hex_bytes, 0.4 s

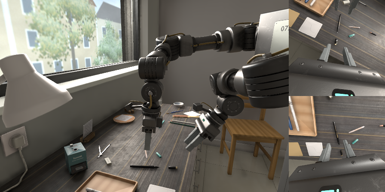R 10 352 611, -9 100 1, 8 0 100, 40. L 164 351 600, -62 79 5, 9 0 100, 40. Camera 461, 0 26 97, 100 1 0

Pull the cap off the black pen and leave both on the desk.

7EA8007DD800800800A2B8068037D7800800800A3F
